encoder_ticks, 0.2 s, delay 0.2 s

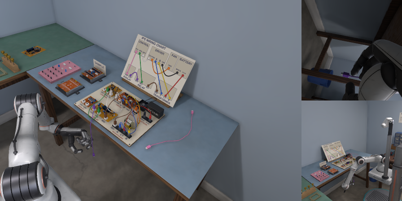R joints -59 79 75 -87 106 58, 436 235 549, -20 -87 -46, 95 -28 11, 8, tips 24 45 155, 25 88 156, 9 62 106, -14 57 94, -30 55 84. Torso joints 412. Base. Camera 10 -487 1719, 62 42 -66, 63 -77 11
1381,2951,2903,1062,3252,2708,8,24,45,155,25,88,156,9,62,106,-14,57,94,-30,55,84,412,0,0,2048

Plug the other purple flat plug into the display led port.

1468,3012,2771,1094,3330,2642,8,24,45,155,25,87,157,9,62,105,-14,57,94,-30,55,84,412,0,0,2048
